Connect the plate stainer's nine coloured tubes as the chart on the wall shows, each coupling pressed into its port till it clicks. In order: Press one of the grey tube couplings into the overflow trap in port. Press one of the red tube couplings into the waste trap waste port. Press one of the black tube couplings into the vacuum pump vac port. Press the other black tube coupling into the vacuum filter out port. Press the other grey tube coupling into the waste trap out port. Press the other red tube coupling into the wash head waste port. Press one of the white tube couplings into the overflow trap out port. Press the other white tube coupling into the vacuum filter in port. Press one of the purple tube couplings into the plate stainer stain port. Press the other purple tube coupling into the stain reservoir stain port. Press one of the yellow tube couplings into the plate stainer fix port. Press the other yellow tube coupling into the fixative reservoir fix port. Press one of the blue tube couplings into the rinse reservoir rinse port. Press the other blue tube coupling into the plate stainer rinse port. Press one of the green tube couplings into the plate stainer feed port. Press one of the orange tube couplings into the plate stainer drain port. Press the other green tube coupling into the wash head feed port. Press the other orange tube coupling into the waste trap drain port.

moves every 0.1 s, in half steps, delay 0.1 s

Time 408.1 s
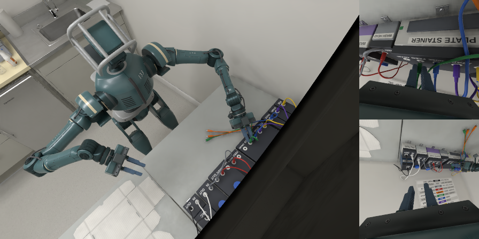C557 R431685309579557477528500596025e317677320 L549735355529557423594499534011e517698470

L496570509515500508500
L496572509
L496566509
L497538505509500504500
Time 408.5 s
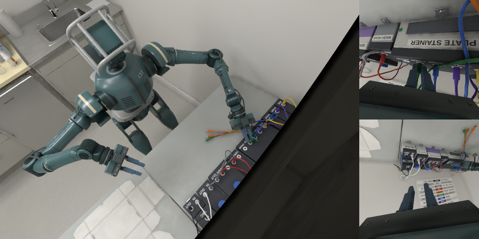C557 R431685309579557477528500596025e317677320 L549737355529556422594500534011e517699470

L500516502504500501500
L500502498502500500500
L501492496500500500500
hold
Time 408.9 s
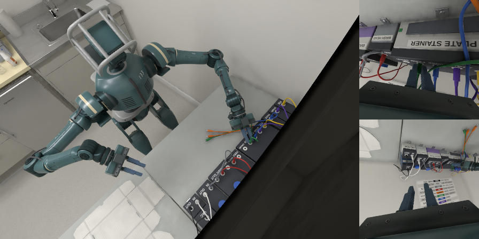C557 R431686309579557477528500596025e317677320 L549737355528556423594500534011e517699471

L500490498
hold
hold
L500494498498500500510
L500498500498500500508
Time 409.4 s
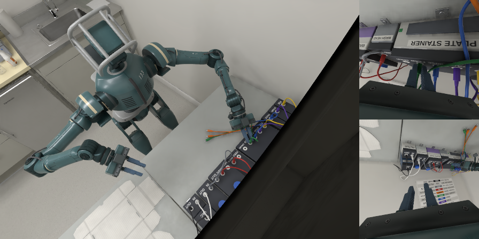C557 R432685309579557477528500596025e317677320 L549737355528557423594500534011e517699470

L499500504500500500500
L498504510
L494482517500500500500
L485462527499498504500
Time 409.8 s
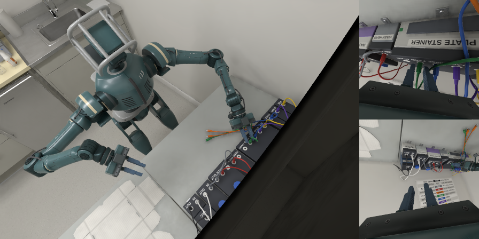C557 R431685309579557477528500596025e317677320 L548736356528557423594500534019e517698472

L473454541506498518500
L462460552514496534506e504460534
L451470556521492547500e504460526
L446484552528490554500e503470511
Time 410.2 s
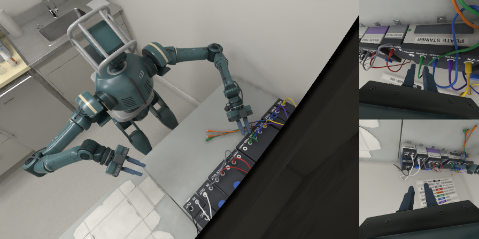C557 R431685309579557477528500596025e317677320 L542727365520565427592513537025e517691479

L445496548533488558500e504476499
L446504544535486556500e505482489
L447512540538484553500e505490481
L448516536541482551500
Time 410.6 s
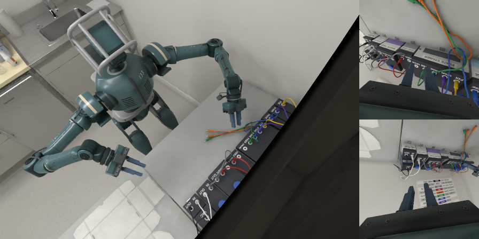C557 R431685309579557477528500596025e317677320 L531726374497583444577537551025e518687478

L448522534544482548500
L449526532545480544500
L449532530547480541500
L451536529550480539500
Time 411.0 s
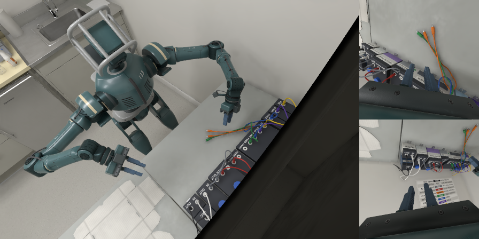C557 R431685309579557477528500596025e317677320 L520730381473591469555541573025e519688470

L452544527553480536500
L452552527554480530500
L450564525557480527500
L453572523554482524500e491528446
